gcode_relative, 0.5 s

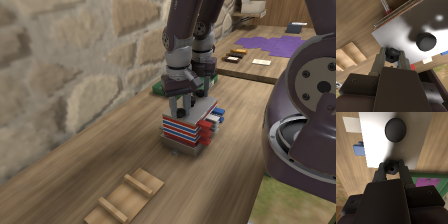R 394 -124 963, 0 0 -100, 97 26 0, 32. L 392 23 964, 0 0 -100, -64 -77 0, 31. Base. Camera 109 478 1324, 49 -67 -56, -83 -55 -6

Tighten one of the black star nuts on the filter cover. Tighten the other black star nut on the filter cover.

T1 G91 G1 X0.0 Y0.2 Z-0.2 A-0.5 B0.0 C-59.9 S0.0
T2 G91 G1 X0.2 Y0.7 Z-0.2 A-0.5 B0.1 C-59.8 S0.0
